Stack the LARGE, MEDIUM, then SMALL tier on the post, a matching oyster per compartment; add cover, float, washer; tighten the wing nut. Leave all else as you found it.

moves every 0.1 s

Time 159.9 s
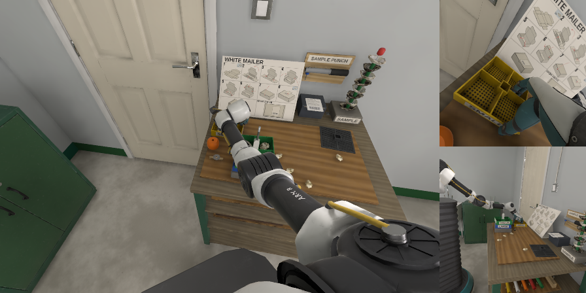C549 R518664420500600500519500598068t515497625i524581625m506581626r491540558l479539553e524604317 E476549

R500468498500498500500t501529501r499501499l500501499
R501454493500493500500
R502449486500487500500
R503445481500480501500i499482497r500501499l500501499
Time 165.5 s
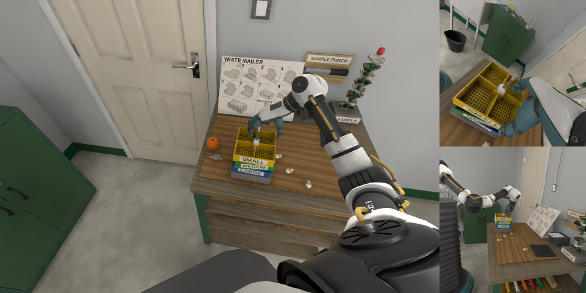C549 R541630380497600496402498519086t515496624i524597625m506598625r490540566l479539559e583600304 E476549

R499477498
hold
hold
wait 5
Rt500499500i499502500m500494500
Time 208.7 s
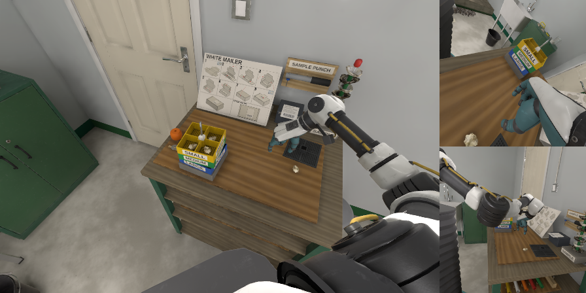C549 R560645371502600505400501506039t515510625i515584626m507543574r490540566l479539560e599592293 E476549

R559530492493510500500
R551526493496506500500
R539520493498503500500
R522510496
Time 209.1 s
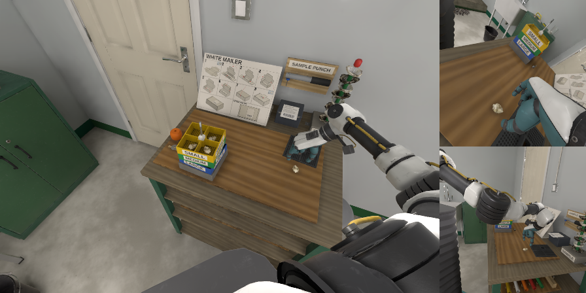C549 R578655369501600500401501514039t515510625i515584626m507543574r490540566l479539560e602588291 E476549

R509503497
hold
hold
hold
R496504496500507500500t500506500i500496500
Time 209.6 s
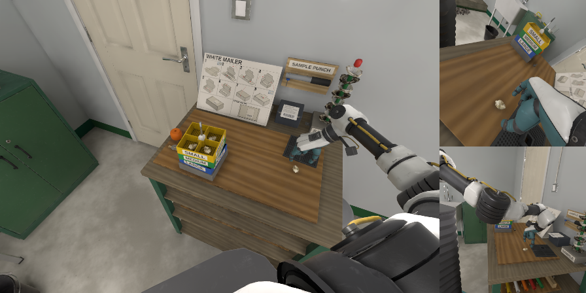C549 R580656369502600500401502514039t515510625i515584626m507543574r490540566l479539560e603588291 E476549

R494511494500512500500
R494518492500514500500i500496500
R495520494500512500500t500504500i500495500
R497520496500508500500i500495500
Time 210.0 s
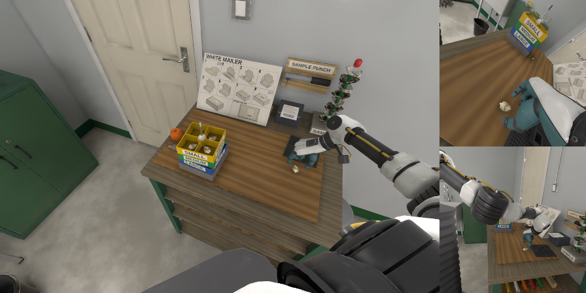C549 R578662367501600500404501529030t515516625i515579626m507543574r490540566l479539560e605587287 E476549

R498516499t500503500i500495500
R498509500t500504500i500494500
Rt500504500i500494500
Rt500505500i500494500
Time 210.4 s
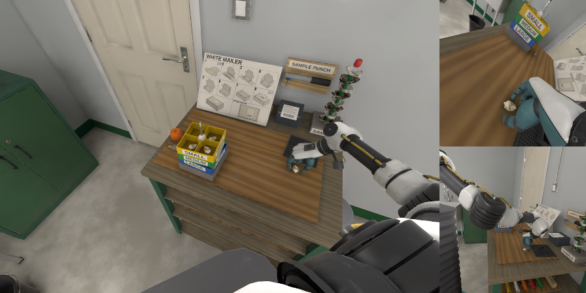C549 R578667366501600500405501532023t515520625i515573626m507543574r490540566l479539560e603591286 E476549

Rt500505500i500494500
Rt500505500i500493500
Rt500505500i500493500
Rt500506500i501493500
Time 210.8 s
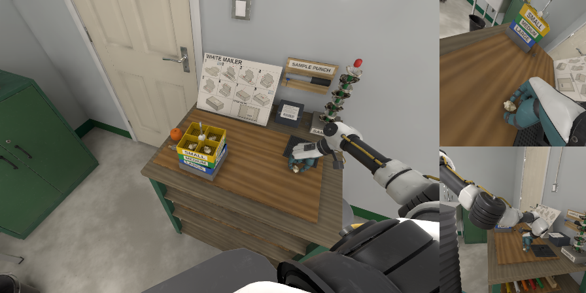C549 R578667366501600500405501532014t515526625i515566626m507543574r490540566l479539560e603591286 E476549

Rt500506500i501493500
Rt500502499i500496499
Rt500506498i501492497m500500498r500500499l500500499
Rt500507498i501491497m500500497r500500497l500500497
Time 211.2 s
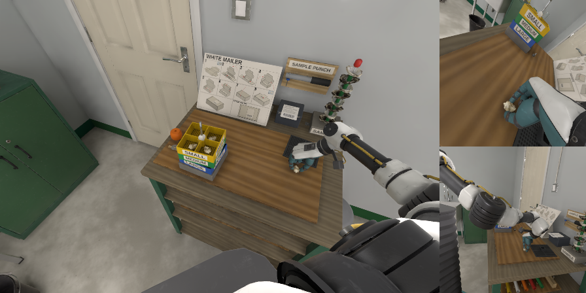C549 R578667366501600500405501532011t515527625i515563626m507543574r490540566l479539560e603591286 E476549

Rt501509498l501500497
Rt501507499i501494499m500500497r500500497
Rt501506499i501495499m500500497r500500497l500501498
Rm500500497
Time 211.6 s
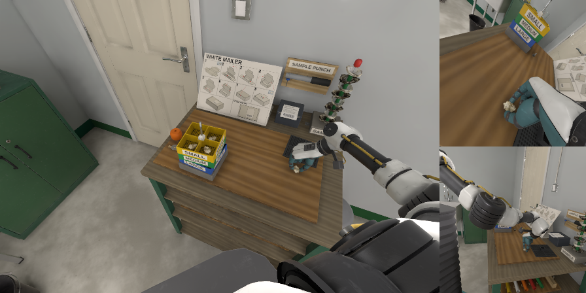C549 R578667366501600500405501532010t515528625i515562626m507543570r490540562l479539556e603591286 E476549

R499491499r500501498
R498477500
R491460503
R479449508500500501500
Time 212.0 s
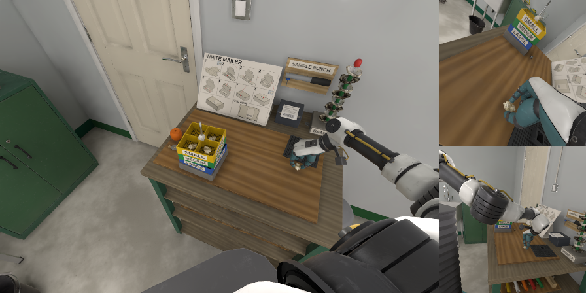C549 R577662366502600500405502532010t515528625i516562626m507543569r490541560l479540555e607584287 E476549

R464447513501500502500
R453451518501500503500
R447458521501500504500
R444463523501500505500
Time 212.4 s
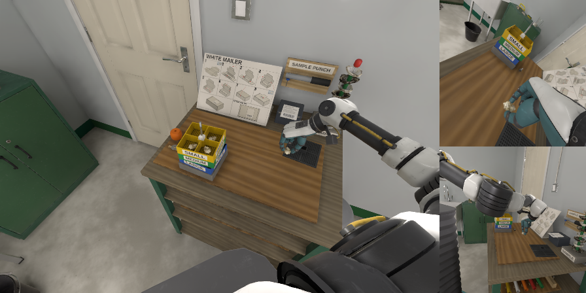C549 R561642373498600501405498532010t515528625i516562626m507543569r490541560l479540555e605583291 E476549

R443466524501499504500
R442466524501497504500
R442466524501493503500
R442466524501489501500
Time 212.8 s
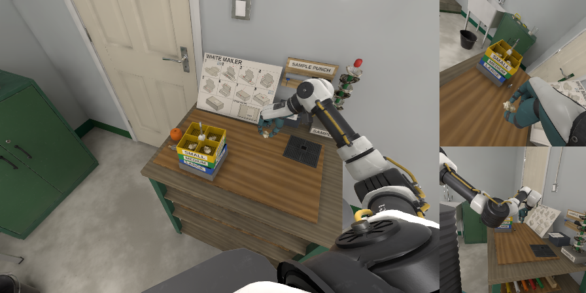C549 R540629382493600502404492528010t515528625i516562626m507543569r490541560l479540555e586599302 E476549

R441466524501484500500
R439467523501479499500
R438470521500476497500
R435475518500475496500
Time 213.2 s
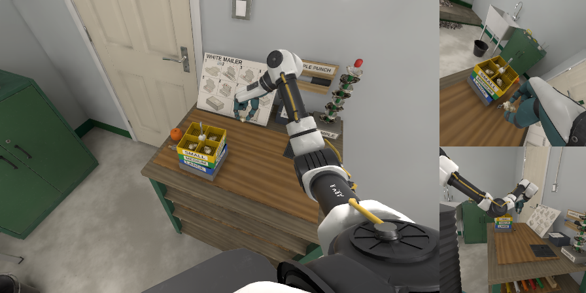C549 R520619390493600501401493508010t515528625i516562626m507543569r490541560l479540555e554599320 E476549

R434483513501476496500
R435493507501477496500
R438508499502479496500
R441522491502480496500t501507498i501493498m500500499l500501499
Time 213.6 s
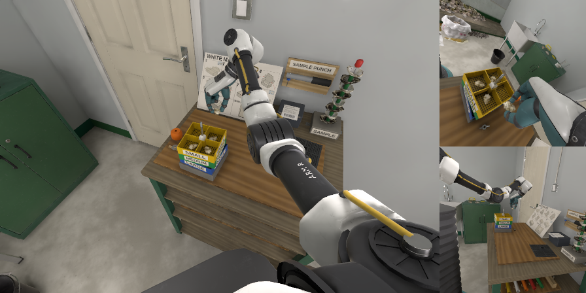C549 R494615395499600499404499473010t515528625i516562626m507543569r490541560l479540555e526584329 E476549

R450531486502484497500t501508498i501492498m500501498r500500499
R463531485501488498500r500501498l500501498
R478523488501493500500m500500498
R490511492t500505499i501494498
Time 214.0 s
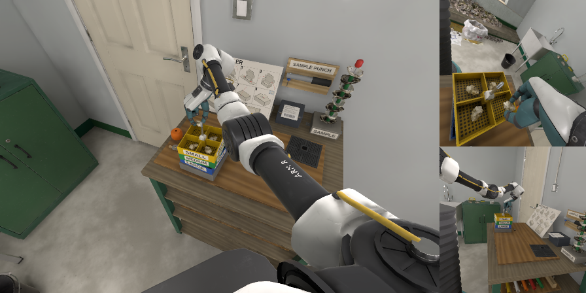C549 R479627391502600501410502456010t516528624i515562626m507544567r490542559l478541553e514581327 E476549

R497502496m499500500r500500501l501499501
R499498498500500500500m499500501
hold
R499498498
